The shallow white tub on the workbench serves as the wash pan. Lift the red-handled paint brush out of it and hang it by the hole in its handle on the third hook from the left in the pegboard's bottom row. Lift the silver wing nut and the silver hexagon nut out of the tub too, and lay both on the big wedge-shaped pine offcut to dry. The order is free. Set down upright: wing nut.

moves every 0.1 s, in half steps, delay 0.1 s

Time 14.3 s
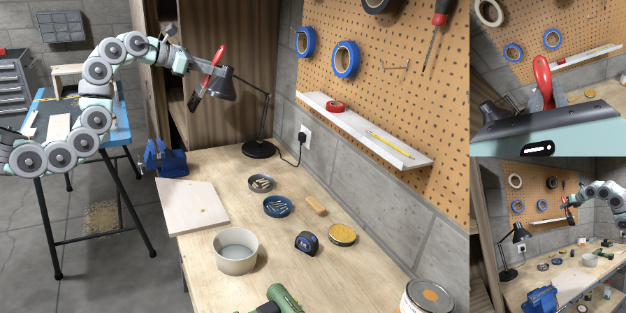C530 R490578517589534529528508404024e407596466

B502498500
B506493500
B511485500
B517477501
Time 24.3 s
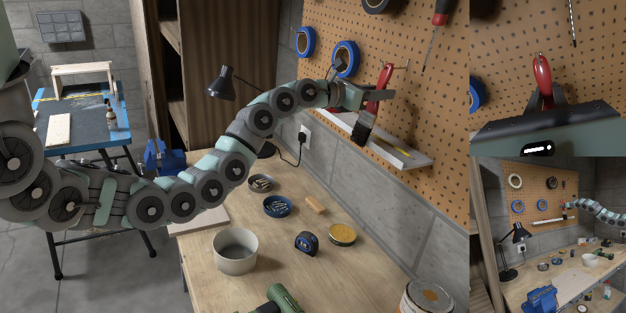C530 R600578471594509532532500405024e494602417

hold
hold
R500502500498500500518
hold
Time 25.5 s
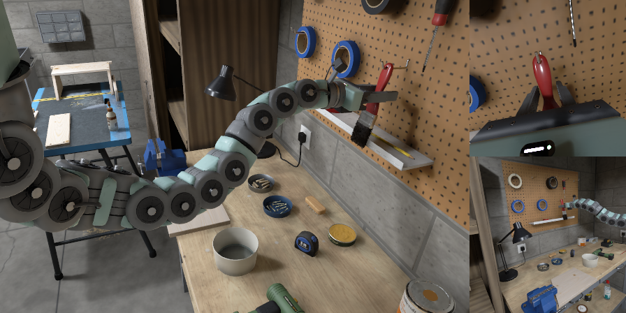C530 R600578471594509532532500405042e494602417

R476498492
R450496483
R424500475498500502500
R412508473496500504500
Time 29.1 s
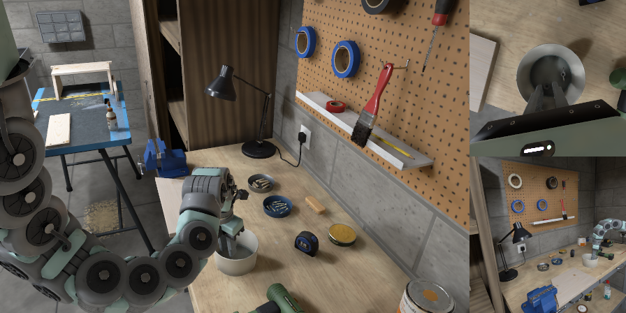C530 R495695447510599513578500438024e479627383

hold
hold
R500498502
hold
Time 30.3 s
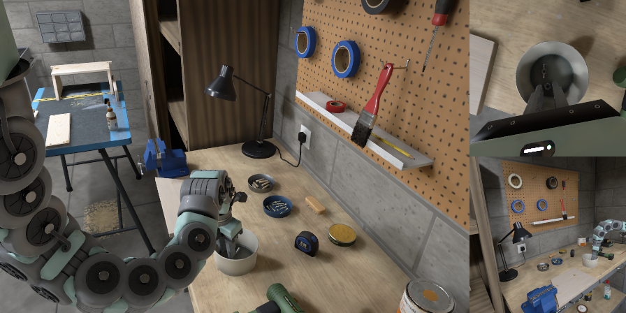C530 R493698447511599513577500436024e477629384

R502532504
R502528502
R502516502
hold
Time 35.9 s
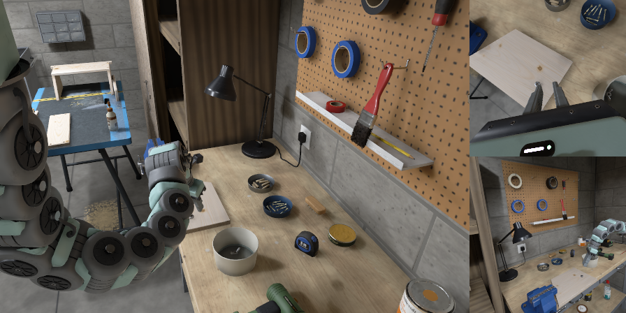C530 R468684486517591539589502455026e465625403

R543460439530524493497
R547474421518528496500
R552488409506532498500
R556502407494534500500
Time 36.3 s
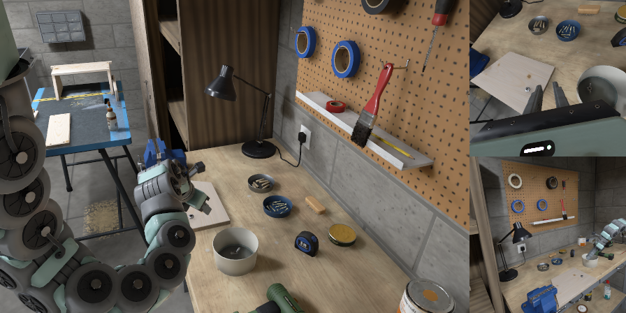C530 R476676472530580551581508442026e468628382

R549514413486534504500
R549528423480532506497
R549540439482526504500
R543552467486518502500
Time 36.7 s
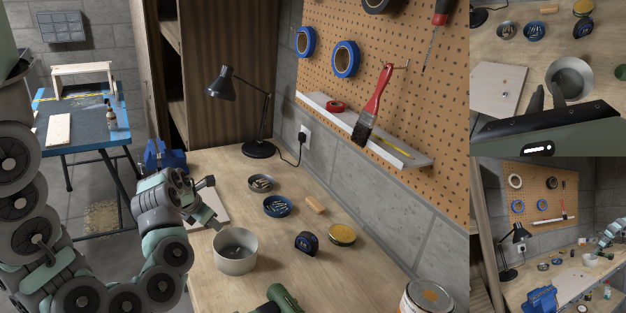C530 R487679454539584538565504424019e468629374

R534556497
R528552514
R522544516e494526510
R512526512e490526506
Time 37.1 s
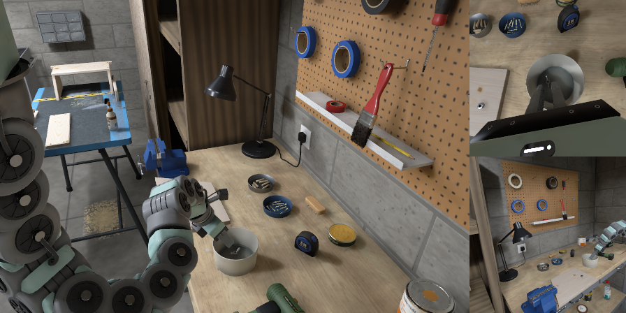C530 R495690451540587529558500419019e469631375

hold
hold
hold
hold
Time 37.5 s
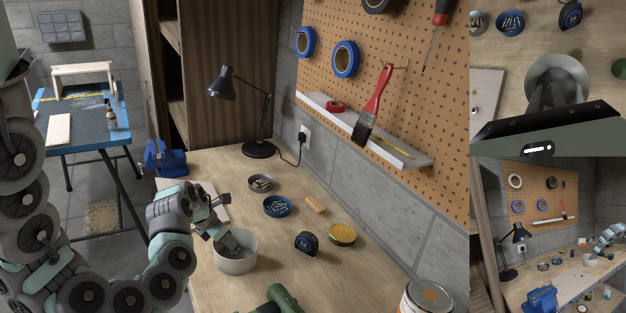C530 R496693452540587529559500419019e468635376

R508518506496500506500
R514534512492498512500
R516538516494498510500
R512538512496498506500
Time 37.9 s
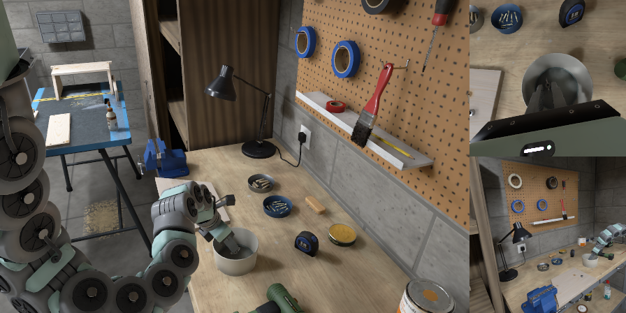C530 R499698454536590526559500419019e470636380

R510536510
R510530508
R504518504500500500500
hold
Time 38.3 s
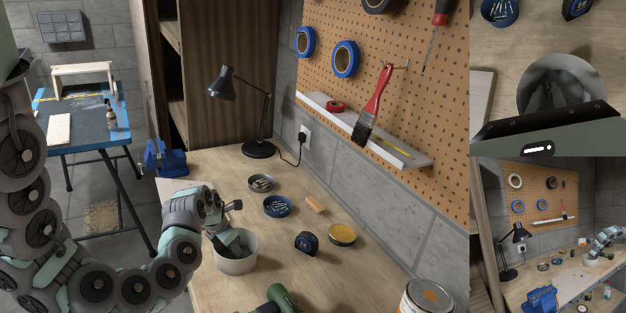C530 R501704456534591525560500420019e470638383

hold
hold
hold
R500500500500500500481
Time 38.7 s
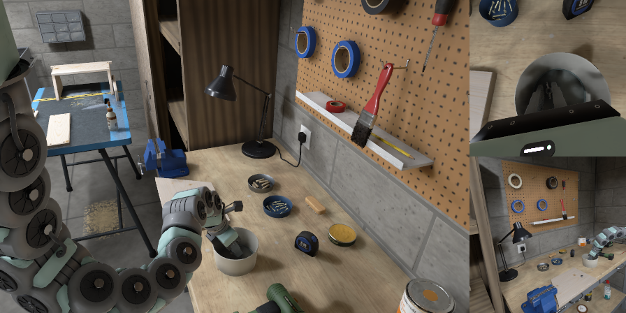C530 R501705456534591525560500420019e469638383

hold
hold
hold
hold
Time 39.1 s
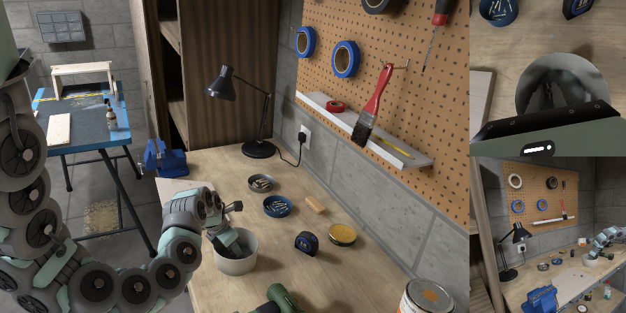C530 R501705456534591525560500420017e469638383

hold
hold
hold
R492478494
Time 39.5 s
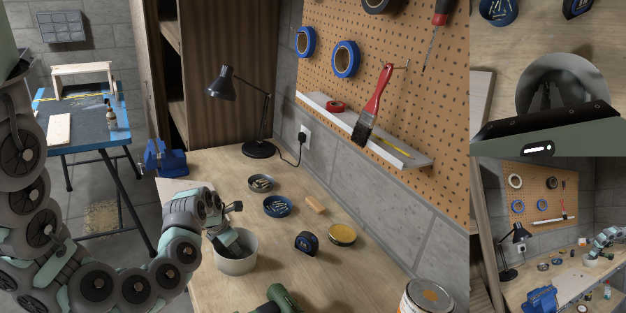C530 R501705456534591525560500420012e469638383

R482454488
R472430480
R466414477
R462406489498494502500e518444496
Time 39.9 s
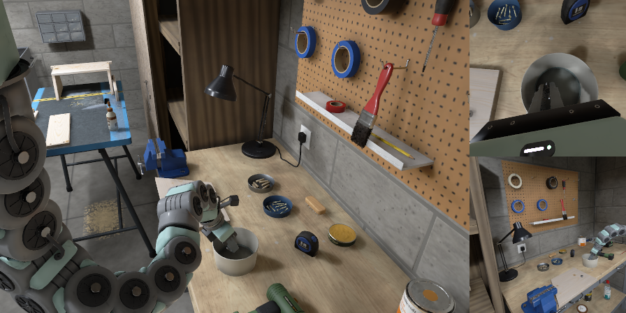C530 R498696454535590526559500420012e470635380

R460414509498488502500e520444514
R461446547498478500500
R463482585498468502500
R464498605498464500500
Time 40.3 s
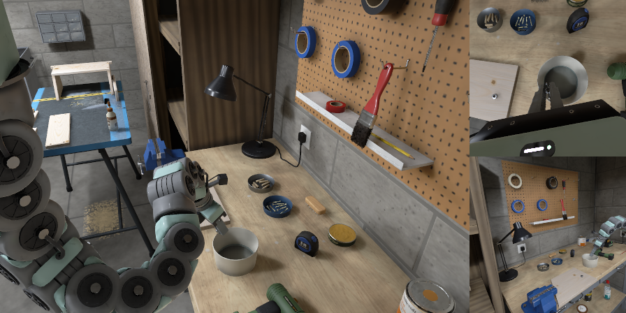C530 R489680456532590529566500425012e473625382

R464498609502462498500e483502576
R462506607502462498500
R466522603502464498500
R468538597502470498500
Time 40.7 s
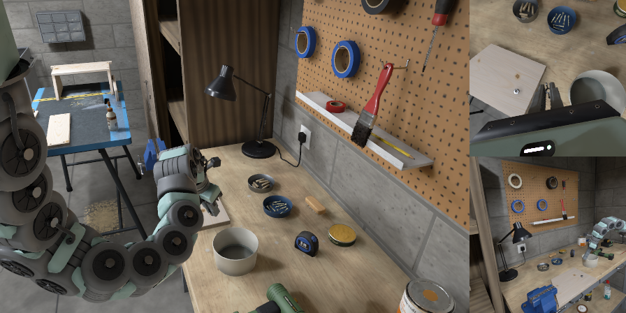C530 R482681478522591534584500445012e470625399

R473554588504478498500
R475564576504484498500
R481566560504488498500
R489556536
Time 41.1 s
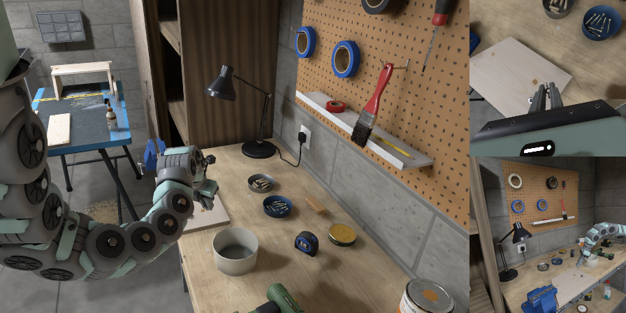C530 R476692496515591538592501461012e462630414

R496542514502498496500
R498522504
hold
R500500500
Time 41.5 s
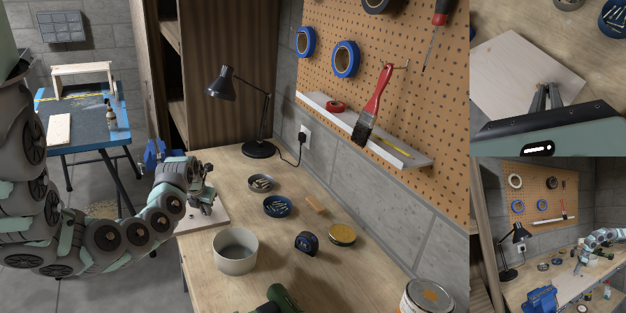C530 R474702501516591539593500463012e457634417

hold
hold
R500500500500500500513
hold
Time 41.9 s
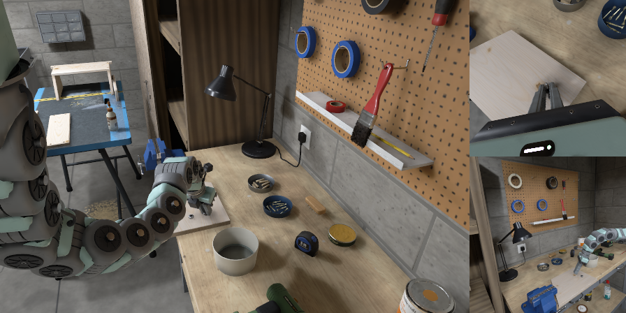C530 R474702501516591539593500463012e457634417

hold
hold
hold
hold
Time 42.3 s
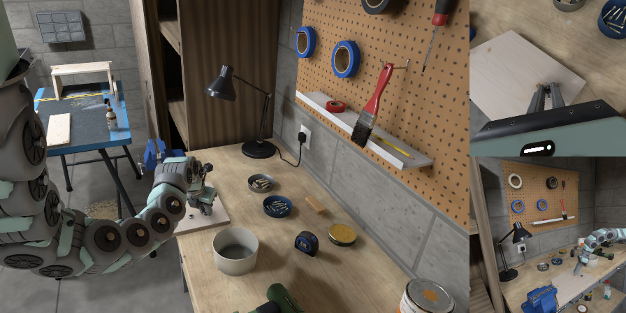C530 R475702501516591539593500463024e457634417

R498488496e506490494
R496468488e514482486
R496442486504500498500e524472472
R498420490512500496500e529470468
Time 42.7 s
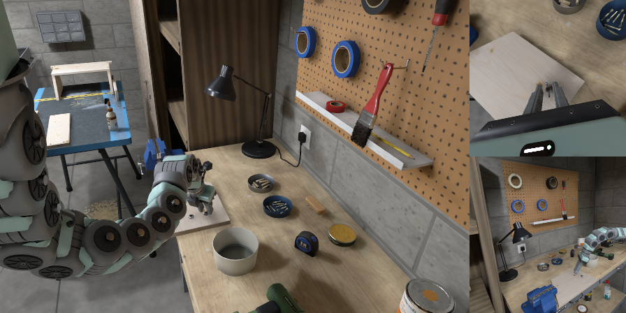C530 R474697500516590540593499463025e459631414

R502402504520500494500
R504398516526500492500e523478468
R508406520526500490500e512490474
R508424518522500492500e508494482
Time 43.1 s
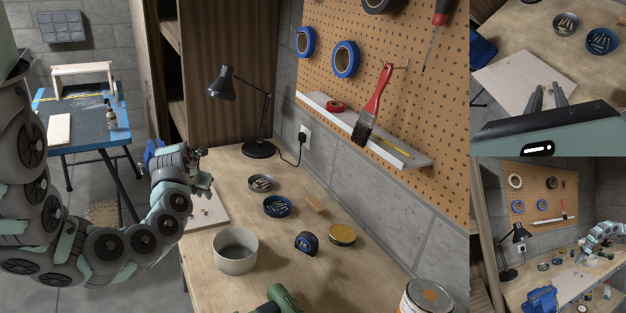C530 R474679500521584551593499463025e463627408

R508448514514500496500
R506478506506500498500
hold
hold
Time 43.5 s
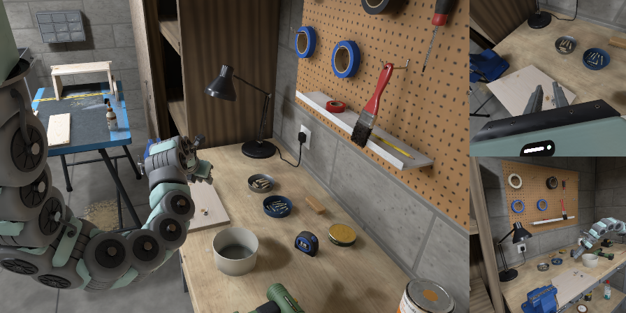C530 R475668503524577559593499463025e465625406

hold
hold
hold
hold
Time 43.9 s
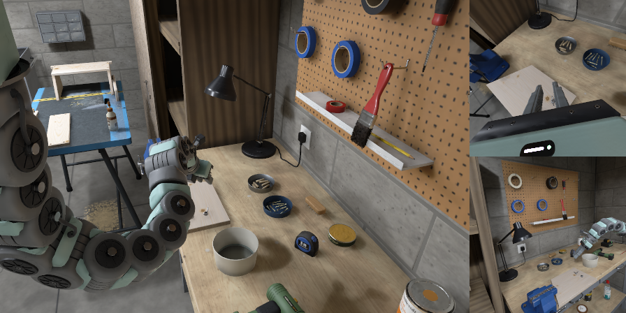C530 R475668503524577559593499463025e465625406

hold
hold
hold
hold
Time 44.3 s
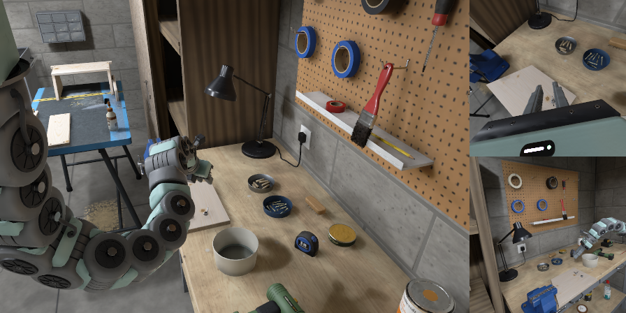C530 R475668503524577559593499463025e465625406

hold
hold
hold
hold
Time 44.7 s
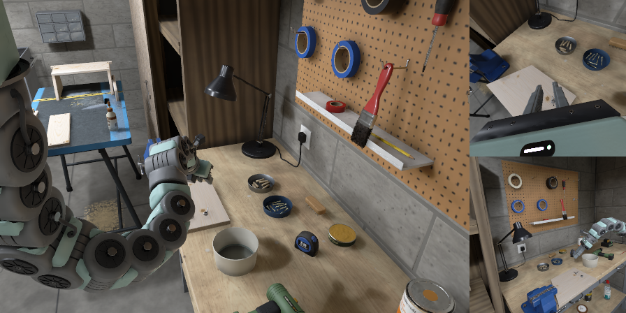C530 R475668503524577559593499463025e465625406

hold
hold
hold
hold
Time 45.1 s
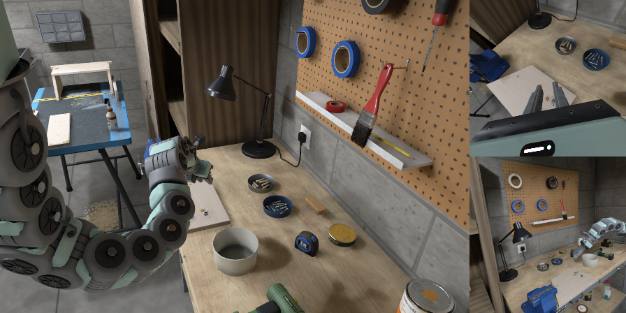C530 R475668503524577559593499463025e465625406

done
